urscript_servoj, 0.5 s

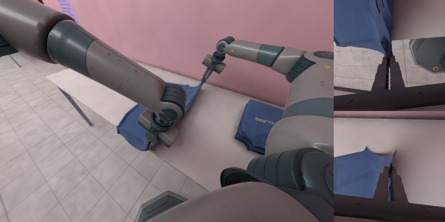R joints 105 69 -106 84 -90 70 -104, 675 -576 923, 34 0 -94, -82 -49 -30, 6. L joints 120 -9 -105 123 105 -77 67, 354 -65 922, 21 24 -95, -81 -50 -30, 5. Torso joints 616. Base. Head -24 46. Camera 124 -39 1343, 64 -28 -72, -41 -91 0
servoj([1.8357, 1.1968, -1.8465, 1.4745, -1.5724, 1.2136, -1.8072]) # right
rq_move(243) # right
servoj([2.0979, -0.1609, -1.8260, 2.1476, 1.8319, -1.3437, 1.1631]) # left
rq_move(245) # left
set_torso([0.616])
set_base([0.000, 0.000, 0.0000])
set_head([-0.4208, 0.7983])

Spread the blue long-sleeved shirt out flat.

servoj([1.8367, 1.1962, -1.8464, 1.4743, -1.5736, 1.2151, -1.8069]) # right
rq_move(241) # right
servoj([2.0969, -0.1595, -1.8246, 2.1463, 1.8348, -1.3435, 1.1617]) # left
rq_move(255) # left
set_base([-0.019, -0.011, 0.0007])
